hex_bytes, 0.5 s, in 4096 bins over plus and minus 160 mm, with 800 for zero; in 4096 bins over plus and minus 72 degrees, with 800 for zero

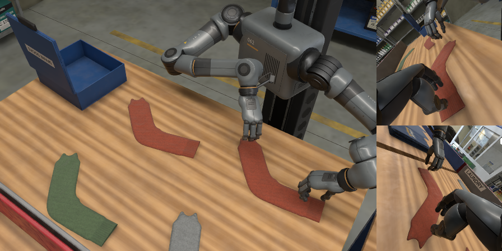R 219 952 881, -1 100 -2, 9 -2 -100, 32, tips 17 23 123, 26 71 125, 6 71 124, -15 71 121. L 393 979 640, 1 100 0, 89 0 -46, 32, tips 17 -23 123, 26 -71 125, 6 -71 124, -15 -71 121. Base. Camera 1045, 0 72 69, 100 1 0

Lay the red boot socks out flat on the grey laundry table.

8317DE7F8808811810A9E800800800800800800800800800800800800800800800800800800A9F800800800800800800800800800800800800800800800
